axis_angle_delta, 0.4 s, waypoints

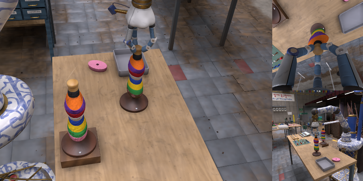R 546 -180 1056, -1 1 -100, 98 18 -1, 22, tips 0 -18 146, 18 6 146, -17 10 146. Base. Camera 47 -844 1610, 45 59 -67, 82 -56 6

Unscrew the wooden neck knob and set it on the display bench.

position: 0.3 -0.1 0.1; rotation: 0.01 -0.01 1.00 57.0; gripper: 0.7; thumb: 0.0 2.3 -1.3; index: -3.0 -1.0 -1.9; middle: 2.7 -1.5 -1.8
base: 0.0 0.0 0.0
